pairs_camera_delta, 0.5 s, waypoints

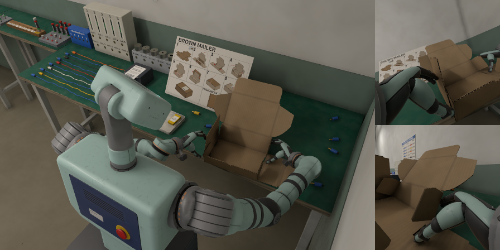R 346 115 1317, -64 27 72, 17 -87 47, 81, tips 22 -8 103, 17 87 105, 3 89 105. L 61 89 1268, 66 48 59, -38 88 -30, 70, tips 13 1 104, 17 -82 105, 3 -80 106. Base. Camera 1037, -5 -72 -70

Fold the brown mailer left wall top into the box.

R: position x=-7 y=+2 z=-8 rotation rx=+16.5 ry=+2.6 rz=-7.1 thumb thumb_x=-11 thumb_y=+2 thumb_z=+0 index index_x=+1 index_y=+2 index_z=-1 middle middle_x=+0 middle_y=+0 middle_z=+0 | L: position x=+24 y=+4 z=+0 rotation rx=+3.9 ry=-3.9 rz=-6.9 grip=-21 thumb thumb_x=+0 thumb_y=-15 thumb_z=+0 index index_x=+0 index_y=+9 index_z=+1 middle middle_x=+0 middle_y=+5 middle_z=-1 | base forward=+0 left=+0 turn_left=+0.0
